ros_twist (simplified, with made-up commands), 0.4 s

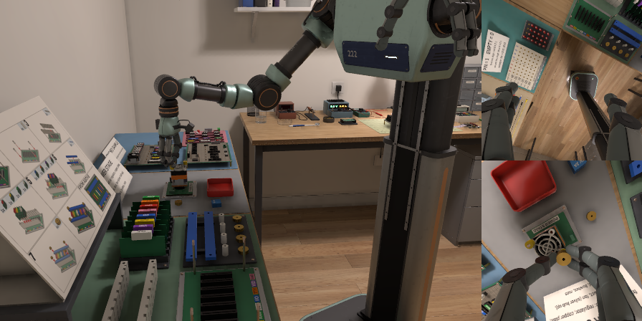R 574 -365 111, 0 0 -100, 74 67 0, 12, tips 0 -14 145, 12 14 146, -12 15 146. L 410 362 495, 0 0 -100, 0 -100 0, 126, tips 0 75 145, 12 -74 147, -12 -74 147. Base. Camera 948 782 526, -45 -83 -33, -88 48 0

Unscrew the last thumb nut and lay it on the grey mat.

right_twist: {linear: {x: 0.002, y: -0.001, z: -0.001}, angular: {x: 0.01, y: 0.00, z: 2.08}}
right_gripper: {position: 0.000}
right_thumb: {thumb_x: 0.000, thumb_y: 0.000, thumb_z: 0.000}
right_index: {index_x: 0.000, index_y: 0.000, index_z: 0.000}
right_middle: {middle_x: 0.000, middle_y: 0.000, middle_z: 0.000}
left_twist: {linear: {x: 0.000, y: 0.000, z: 0.000}, angular: {x: 0.00, y: 0.00, z: 0.00}}
left_gripper: {position: 0.126}
left_thumb: {thumb_x: 0.000, thumb_y: 0.000, thumb_z: 0.000}
left_index: {index_x: 0.000, index_y: 0.000, index_z: 0.000}
left_middle: {middle_x: 0.000, middle_y: 0.000, middle_z: 0.000}
cmd_vel: {linear: {x: 0.000, y: 0.000}, angular: {z: 0.000}}
